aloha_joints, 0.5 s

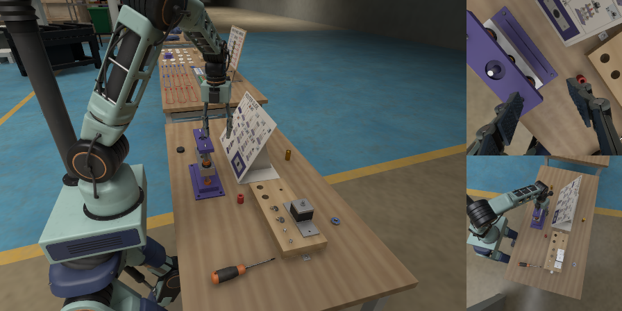R joints 16 26 65 112 -28 60 -5, 367 257 261, 0 0 -100, 92 -39 0, 67. Torso joints 359. Base. Camera 194 -592 699, 22 82 -53, 96 -26 0
[0.271, 0.457, 1.140, 1.946, -0.482, 1.047, -0.091, 0.48, 0.359, 0.000, 0.000, 0.000]

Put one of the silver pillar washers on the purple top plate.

[0.387, 0.457, 0.916, 1.928, -0.438, 0.972, 0.286, 0.25, 0.359, 0.000, 0.000, 0.000]
